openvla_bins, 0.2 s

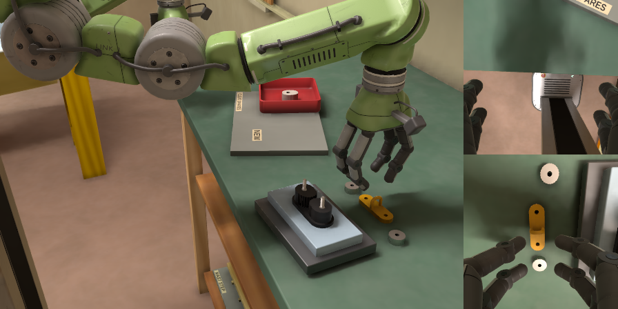R 223 30 787, 2 86 51, -92 21 -32, 32, tips 18 -24 147, 18 24 146, -18 24 146, -18 -24 146. L -127 -199 1143, 3 87 50, 30 47 -83, 126, tips 18 74 147, 18 -74 147, -18 -74 147, -18 74 147. Base. Camera 491, -3 -87 -50

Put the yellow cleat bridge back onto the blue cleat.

131 133 132 128 130 128 65 128 128 128 128 128 128 128 128 128 128 128 128 128 128 128 128 128 128 255 128 128 128 128 128 128 128 128 128 128 128 128 128 128 128
